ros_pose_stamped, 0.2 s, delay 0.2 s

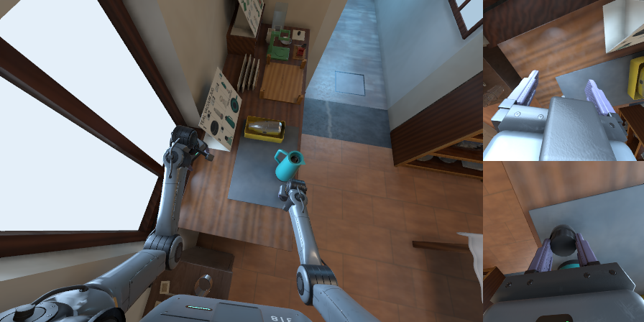R 415 -212 913, 0 0 -100, 9 100 0, 45. L 487 232 1146, 0 0 -100, 83 -56 0, 94. Base. Camera 216 6 1888, 36 4 -93, 11 -99 0
right_pose: {position: {x: 0.4150, y: -0.2119, z: 0.9128}, orientation: {x: 0.046, y: 0.999, z: 0.002, w: 0.000}}
right_gripper: {position: 0.0453}
left_pose: {position: {x: 0.4870, y: 0.2321, z: 1.1462}, orientation: {x: -0.883, y: -0.469, z: 0.000, w: 0.002}}
left_gripper: {position: 0.0940}
base: {forward: 0.0000, left: 0.0000, turn_left: 0.000}

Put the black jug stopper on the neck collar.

right_pose: {position: {x: 0.4201, y: -0.2172, z: 0.9972}, orientation: {x: -0.212, y: 0.977, z: 0.002, w: 0.002}}
right_gripper: {position: 0.0353}
left_pose: {position: {x: 0.4869, y: 0.2320, z: 1.1461}, orientation: {x: -0.883, y: -0.469, z: 0.000, w: 0.002}}
